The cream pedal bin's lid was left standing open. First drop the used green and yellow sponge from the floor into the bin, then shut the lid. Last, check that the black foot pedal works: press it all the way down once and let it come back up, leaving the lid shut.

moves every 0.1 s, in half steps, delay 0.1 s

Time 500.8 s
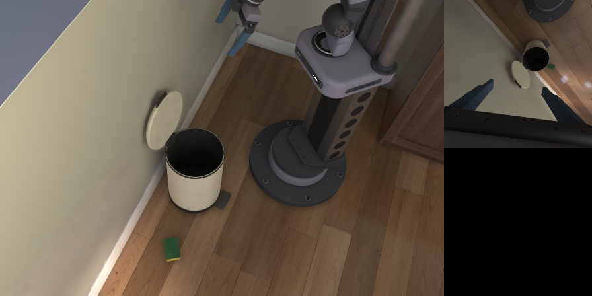C558 R528774524462593501527512404128e625679527

hold
R492504491501492507500
R479508476501480518500
R465514458505466528500
R455522441509456536500
R448528431516450537500
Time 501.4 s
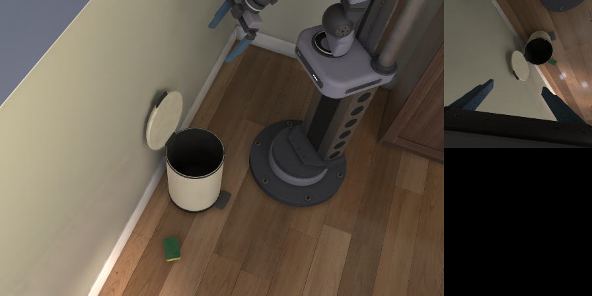C558 R522776517449586495542520411128e626679528

R448532425520448536500
R456532426521452530500
R471526441519464520500
R481520457517476514500
R484518460518480513500
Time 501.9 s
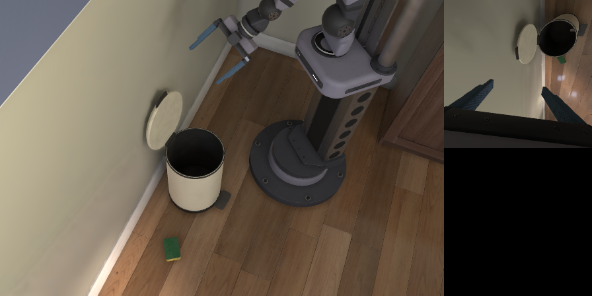C558 R511784501433572484565547440128e613679526

R484520460518478513500
R478530446528468518500
R476542429539458521500
R475550419549454522500
R478552419552454522500
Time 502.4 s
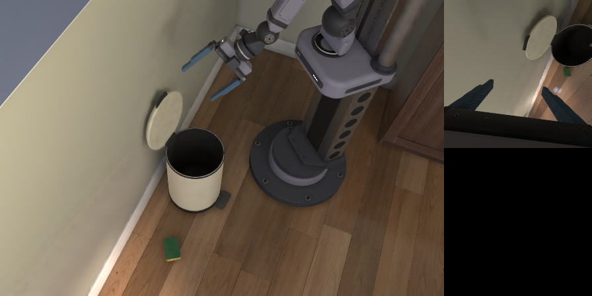C558 R505793486427566483568569476128e598682518

R480552419550456521500
R480552419552456519500
R480554419553456518500
R482556418553456518500
R482556418553456518500
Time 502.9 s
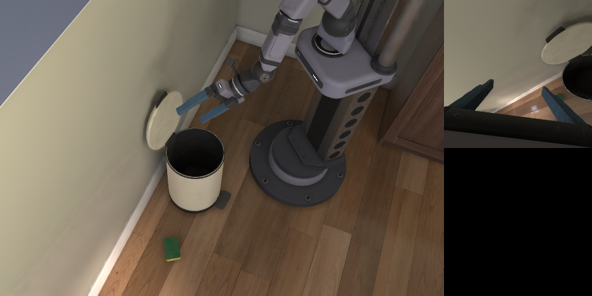C558 R500807464422560483550577539128e582695499

R482556418555456517500
R482554420555458517500
R483554419555458517500
R483556419555458517500
R483558416556458518500
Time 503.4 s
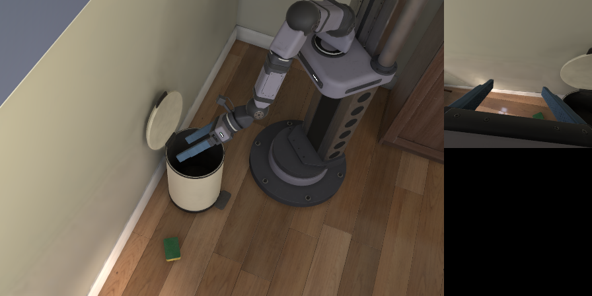C558 R495823442420557481514548587128e576712482

R485556420553460518500
R486552425551462518500
R489540439541470514500
R494528456529480511500
R495514477515488505500
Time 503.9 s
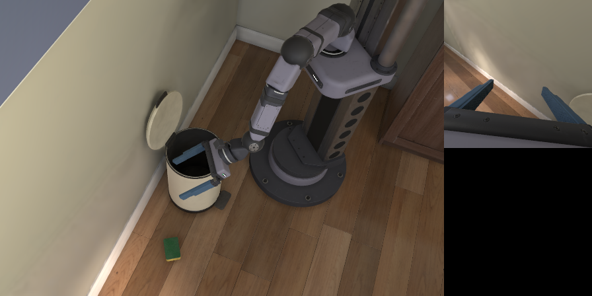C558 R491836423418553480479505598128e574733470

R497504491504494502500
hold
hold
R500500500
R500506500e500506500
R500516500e501516499
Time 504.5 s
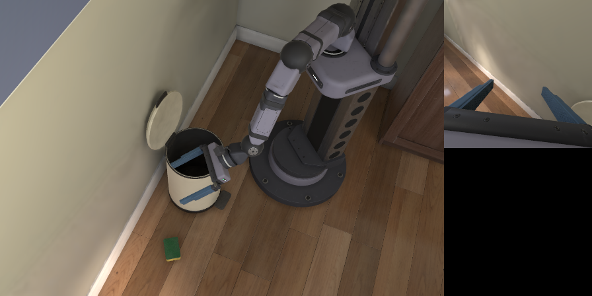C558 R490837421418553479476500597128e574736469

R500526500e501526499
R500532500e501534499
R500540500e500540500
R500548500e500546497
R500548500e500546497
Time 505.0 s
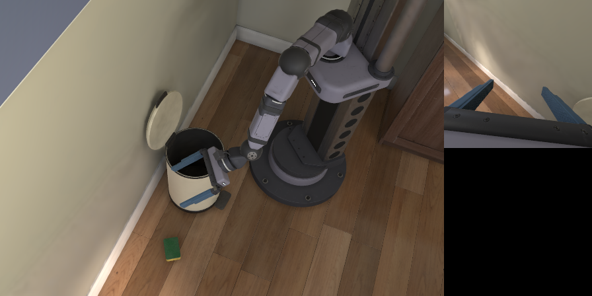C558 R490845421418553479476500597128e574744469

R500540500e501542499
R500540500e500542500
R500542500e500542500
R500542500e500542500
R500542500e501544499
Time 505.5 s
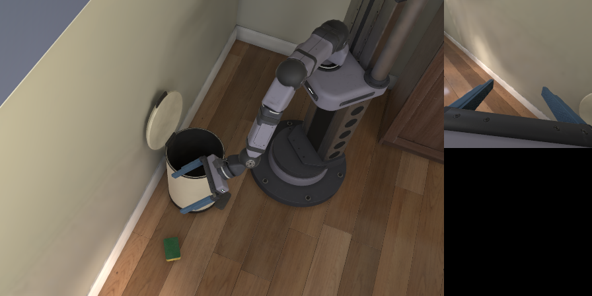C558 R490857421418553479476500597128e574756469

R500546500e501546499
R500544500e501544499
R500544500e501544499
R500544500e501544499
R500544500e500544500
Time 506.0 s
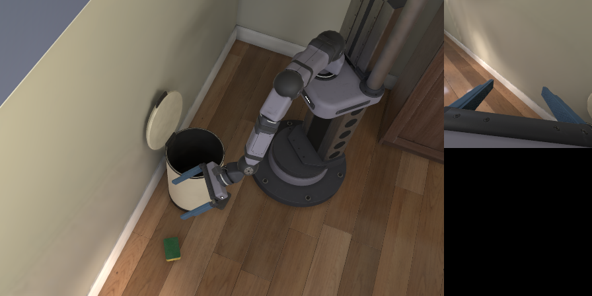C558 R490869421418553479476500597128e574768469

R500542500e500542500
R500542500e501542499
R500540500e501542499
R500542500e501542499
R500540500e500540500
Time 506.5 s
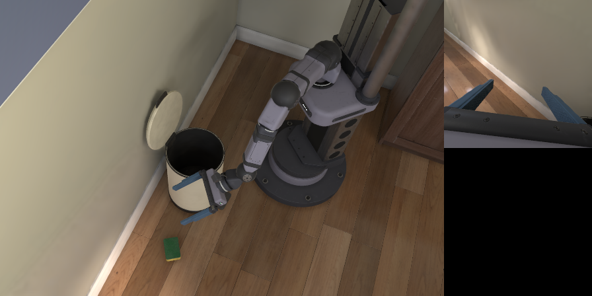C558 R490881421418553479476500597128e574780469

R500540500e500540500
R500540500e500540500
R501540501e501540499
R500540500e501540499
R500540500e501542499
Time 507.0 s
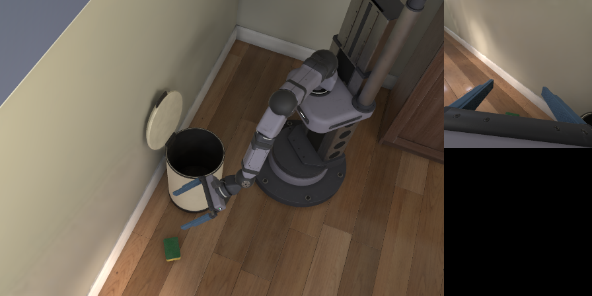C558 R490892421418553479476500597128e574791469

R500544500e500544500
R500538500e501540501
R500532500e501534501
R500522500e501524501
R500512500
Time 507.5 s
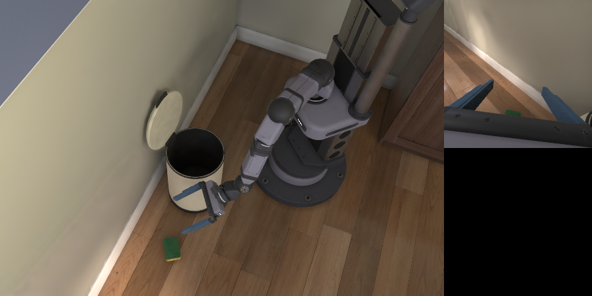C558 R490902421418553479476500597128e574801469

hold
hold
R500504500
hold
hold
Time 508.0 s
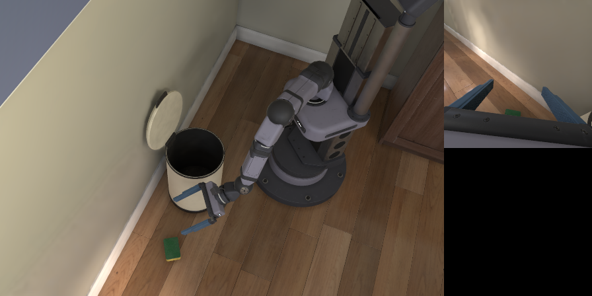C558 R490904421418553479476500597128e574803469

hold
R500506500e501508499
R500516500e501516499
R500524500e501524499
R500532500e500532500
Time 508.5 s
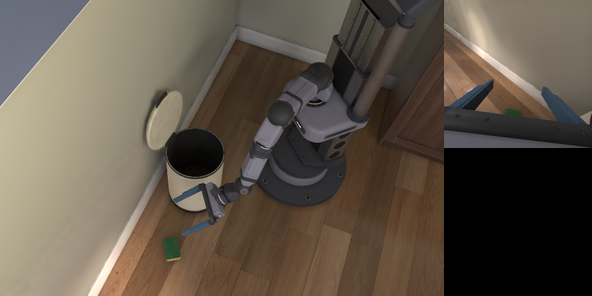C558 R490906421418553479476500597128e574805469

R500540500e500540500
R500548500e500548497
R500552500e500552497
R500550500e500548497
R500536500e500538500
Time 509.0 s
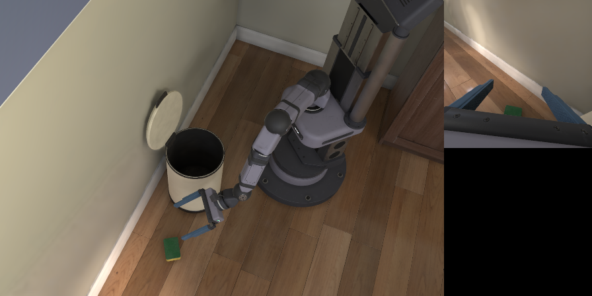C558 R490919421418553479476500597128e574816469

R500538500e500538500
R500538500e500540500
R500542500e500542500
R500542500e501544499
R500544500e501544499
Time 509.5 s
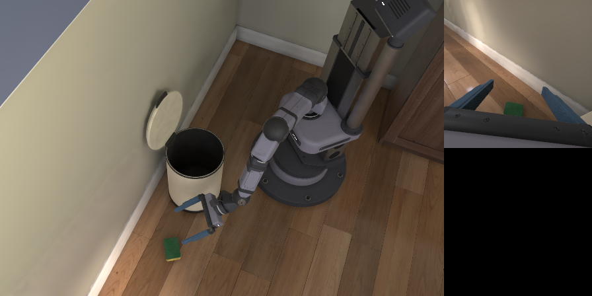C558 R490929421418553479476500597128e574827469

R500544500e501544499
R500542500e500542500
R500542500e500542500
R500544500e501544499
R500542500e501542499
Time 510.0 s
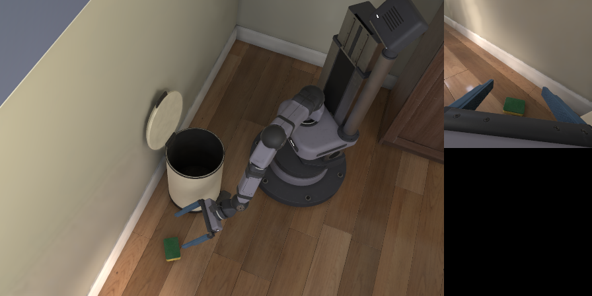C558 R490941421418553479476500597128e574839469

R500540500e501542499
R500542500e500542500
R500542500e500542500
R500542500e500542500
R500544500e501544499
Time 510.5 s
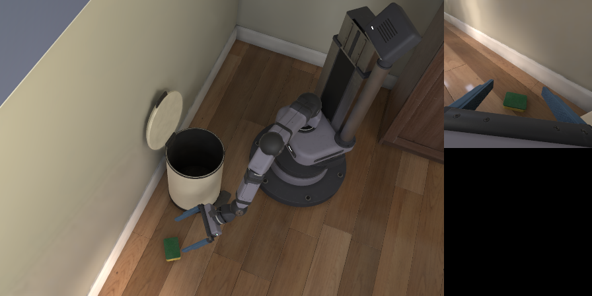C558 R490953421418553479476500597128e574850469

R500542500e501544499
R500542500e501544499
R500542500e500544500
R500544500e500544500
R500540500e500540500
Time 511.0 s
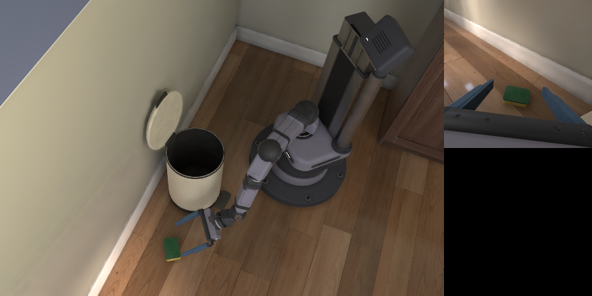C558 R490965421418553479476500597128e574862469

R500532500e501532501
R500522500e501524501
R500512500
hold
hold
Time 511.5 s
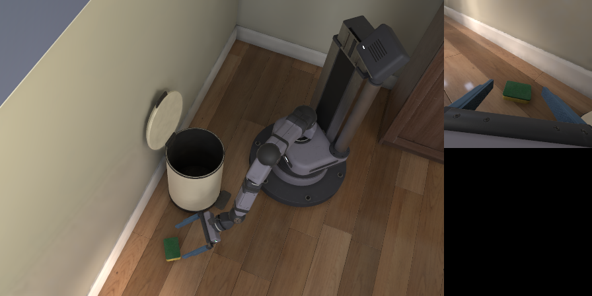C558 R490971421418553479476500597128e575870469

hold
hold
R492514500
R482530498
R472548497
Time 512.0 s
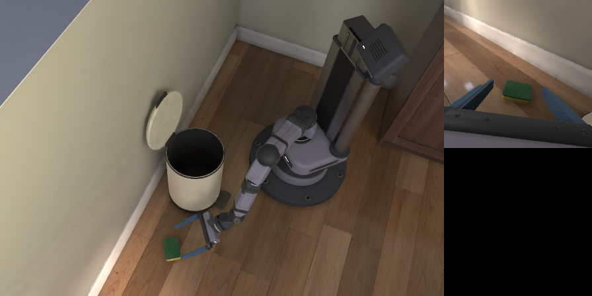C558 R489973421418553479476500597128e574871469

R462560495
R462560495
R466552494500500500500
R472542494
R480530494
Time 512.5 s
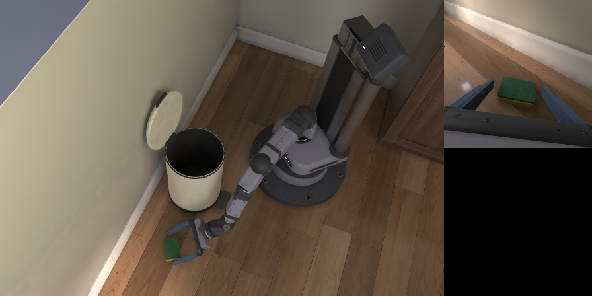C558 R480987419418553480476500597128e570889470

R489516497
hold
hold
hold
R500500500500500500460
R500500500500500500460
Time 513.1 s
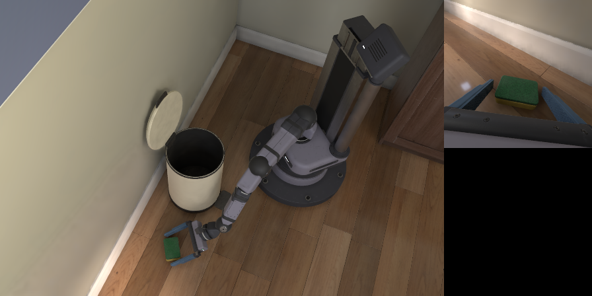C558 R478990419418553480476500597128e570895471

R501500499500500500460
R500500500500500500490
R500502500500500500492
hold
hold
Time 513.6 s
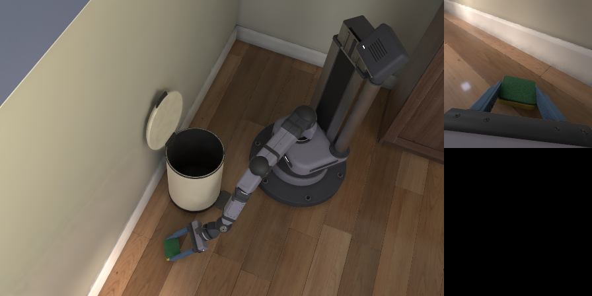C558 R478990419418553480476500597075e570895471

hold
R503492500
R507474502501500499496
R510448502500500500509
R511430503500500500500
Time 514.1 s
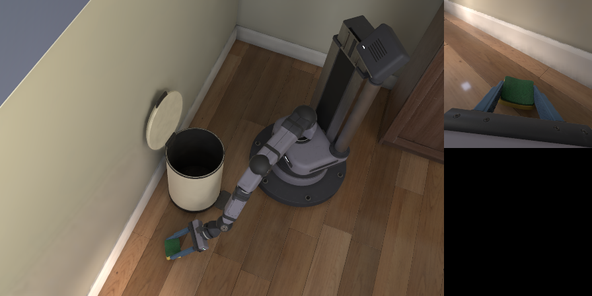C558 R479986419418553480476500597072e570892471

R508454503
R503484500
hold
hold
hold
R503482500
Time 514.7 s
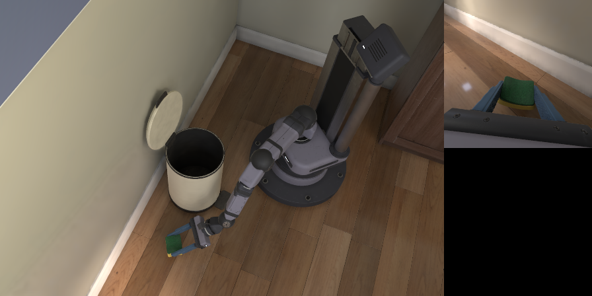C558 R480978419418553480476500597075e570881471

R507458502501498499500
R511428503503494497500
R515408505503492497500
R520388506504492499500
R521382508504492499500
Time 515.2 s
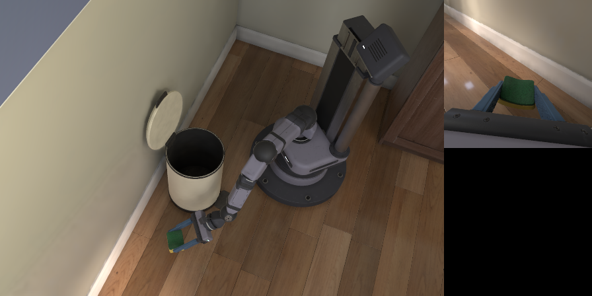C558 R483964420419554477472499596075e572867473

R524378508501490499500
R525374509500490500500
R524376513500492500500
R522378520499492501500
R522380532497490500500
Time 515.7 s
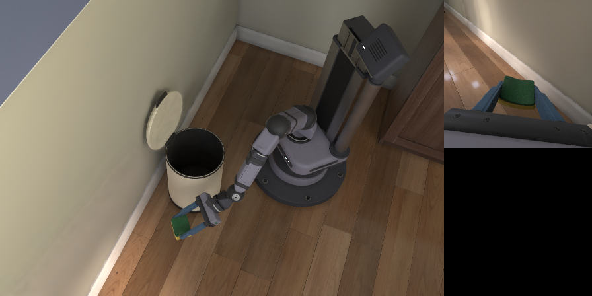C558 R489931422422555471464498593075e581839484

R522382543496490501500
R517392558496492501500
R515406574494494500500
R517422592494496497500
R516442606496500496500
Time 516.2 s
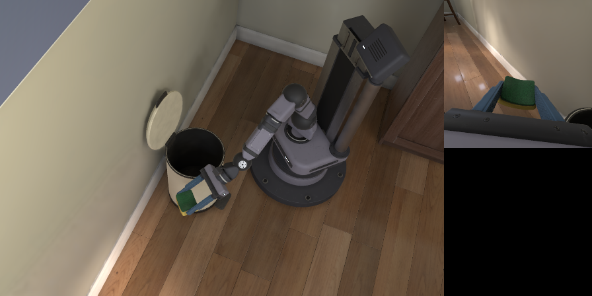C558 R495901436424553462456502590075e595820505

R515462619497508497500
R512480628497514497500
R510500629499518496500
R509516627502520496500
R508532615504518496500
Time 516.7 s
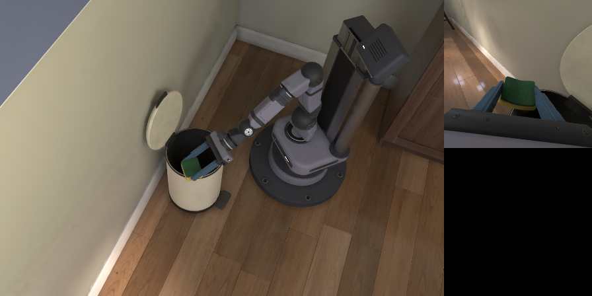C558 R499891467423554466463506593075e610813523

R505544601507514496500
R503552578509508495500
R502556559507504493500
R501554541507502493500
R501542524506500494500
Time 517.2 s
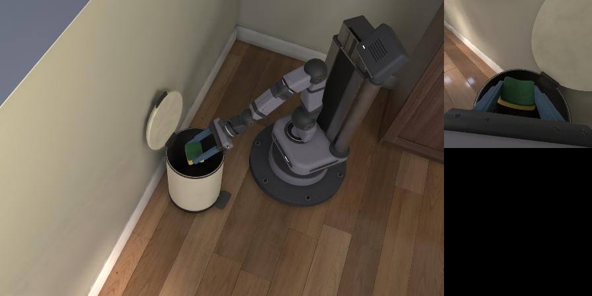C558 R501903490422559476472502596075e612813525

R500522511504500496500
R498506504
R499500501
hold
R500500500500500500536
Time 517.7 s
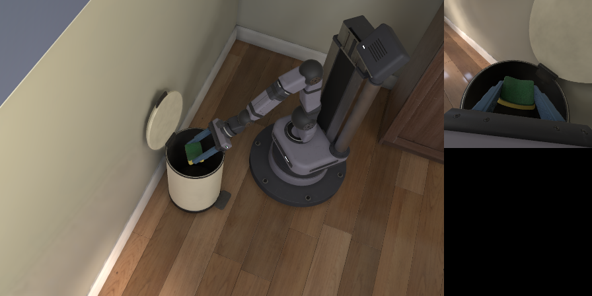C558 R501908493424562478472500596075e609813524

R500500500
hold
hold
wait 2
R500496500
R499482501504498502500
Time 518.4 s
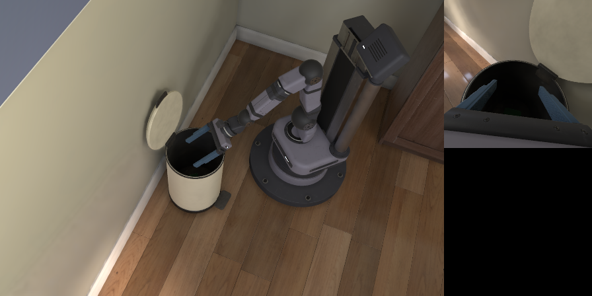C558 R501908493424562478472500596111e609813524

R494464503510494502500
R491442503514490503500
R489426505517486503500
R489418508520482503500
R490414507518478505500
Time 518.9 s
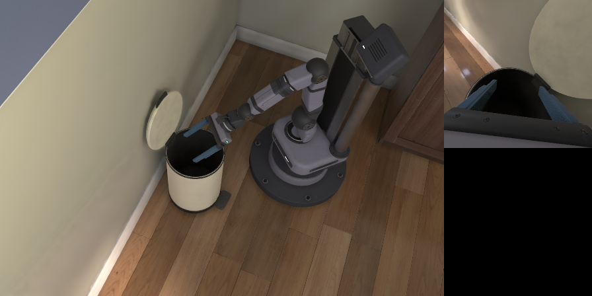C558 R499896494424562479466490593111e616812526

R490410504515476505500
R487398504518470505500
R484388507523466506500
R486382508525462509500
R484380510525462512500
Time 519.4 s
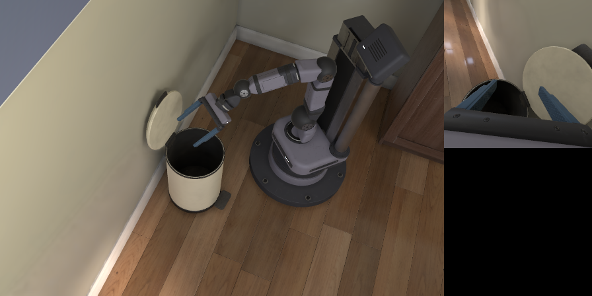C558 R496870495428563471445472579111e622812528

R483386511527464513500
R479396512524468513500
R466414519521474510500
R454438527517480506500
R456464526511488503500
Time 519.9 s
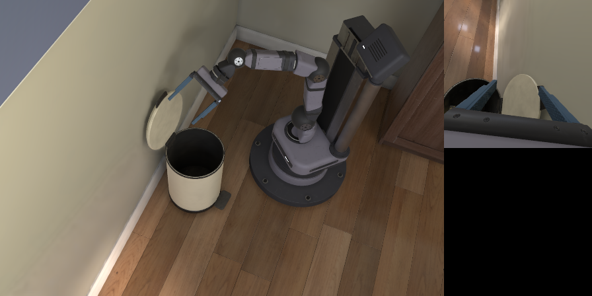C558 R490841499432563463428451549111e613813527

R466480519504494502500
R480492511501498501500
R493498504
hold
hold
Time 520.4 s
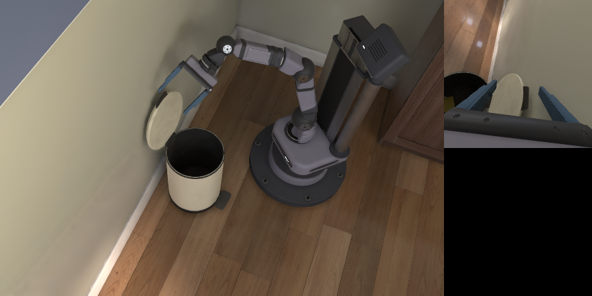C558 R483835503434565462426447541111e602814528

R493512504
R490524510
R487534512501498501500
R488536511
R493540507
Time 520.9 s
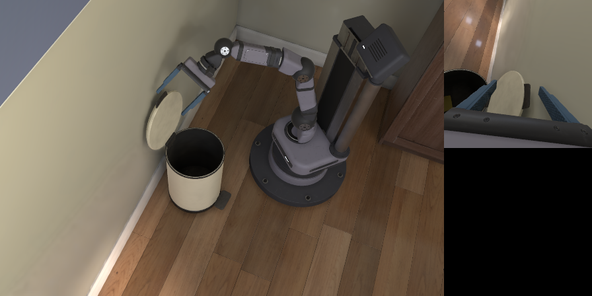C558 R481841505433564462426447540111e602814528

R498538504
R500532500
R503528500
R516520493504502499500
R533512485507504499500
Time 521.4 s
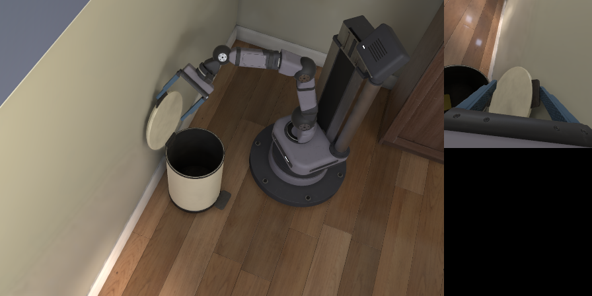C558 R481849506433564463426446540111e603814528

R551510473506504497500
R567508466503504494500
R577510459503504492500
R580518456502504490500
R576534458503504489500
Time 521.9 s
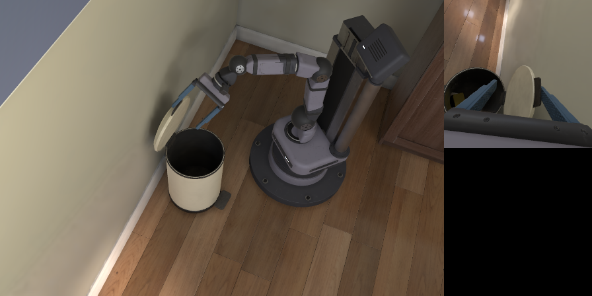C558 R497852497434568468426448541111e617812527

R570552460503504486500
R564570463503504483500
R556580463505506479500
R553578454503506475500
R552558444500504477500
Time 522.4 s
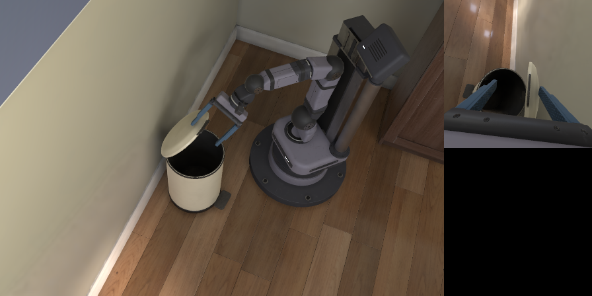C558 R515867487441577475422455544111e629813530

R553554446496500484500
R549558450492498489500
R548560451490498493500
R548562451490498493500
R546562453490496493500
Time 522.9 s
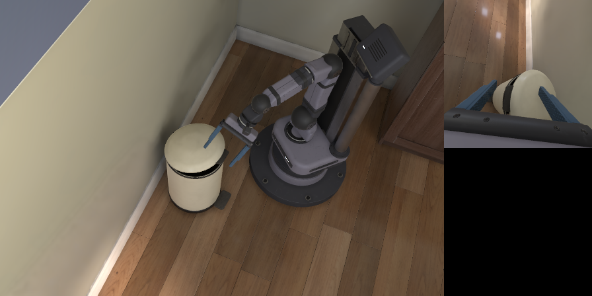C558 R529883473450582471418466546111e628813533

R545560454490496493500
R538546464493498496500
R526532475494498497500
R513516488
R504506496
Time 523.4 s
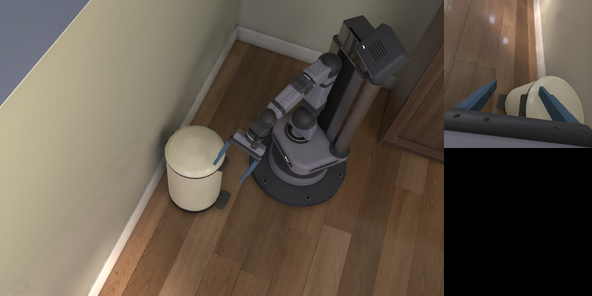C558 R538896464454582465416473546111e627813534

hold
hold
R502510484494500500460
R505522468487498501460
R505542451479500501460
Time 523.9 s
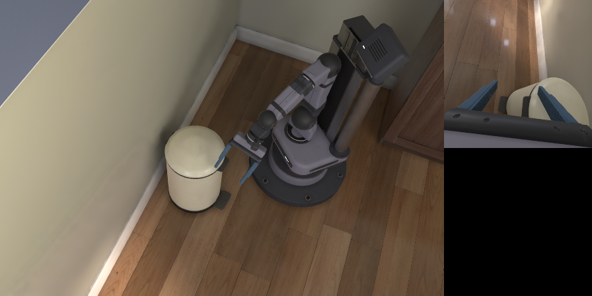C558 R538897461455581462416474547091e626813533

R504556444473506501460
R501560455479512501460
R499556470483514500463
R501550475486516497500
R498552480489520497500
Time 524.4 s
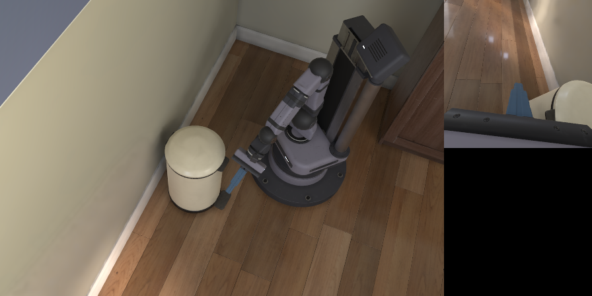C558 R539912450451573452420484558000e618812526

R496558487493526498500
R494562497497530500500
R494570506496534501500
R495590518494544503500
R499606534494552503500
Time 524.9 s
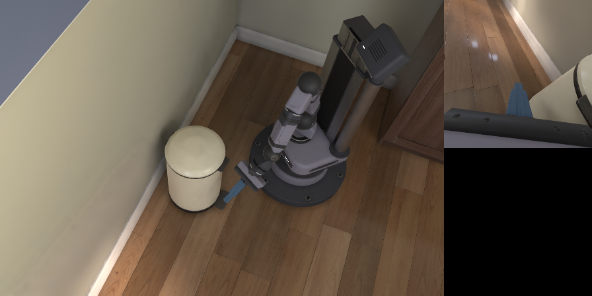C558 R537929449439570463439488579000e607815512

R502608551494550503500
R503606564492546500500
R506600569489542500500
R507594571489540500500
R508584569490536498500
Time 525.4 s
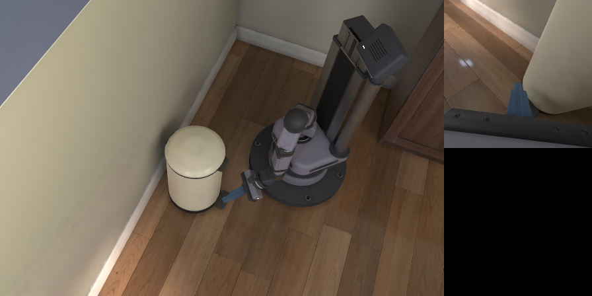C558 R538958465427568488479494598000e594832483

R506572558492530497500
R505564540496520498500
R502554520499510499500
R501548507
R500540503
